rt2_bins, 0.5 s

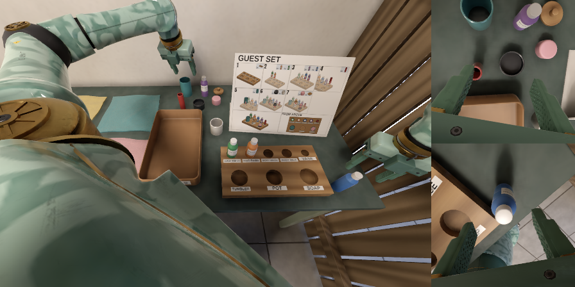R 546 -140 951, -1 0 -100, 18 -98 0, 65. L 485 538 1014, 29 11 -95, 49 -87 5, 66. Base. Head 42 55. Camera 125 49 1352, 43 39 -82, 67 -74 0

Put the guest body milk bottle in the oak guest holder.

0 128 128 128 128 128 128 103 171 122 123 138 126 123 101 128 128 128 128 128
